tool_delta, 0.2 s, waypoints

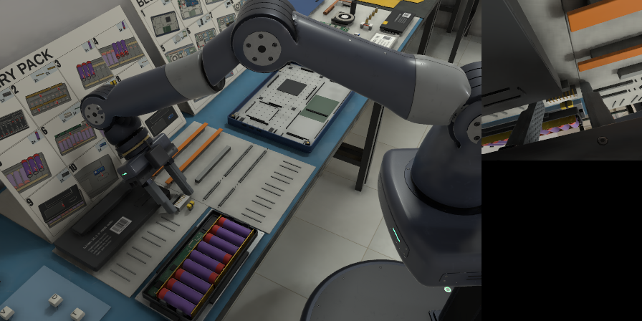R -130 671 623, 56 75 -34, 52 0 86, 46. Camera 687, -1 68 74, 100 1 0

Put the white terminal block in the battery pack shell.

R497500492500500500500
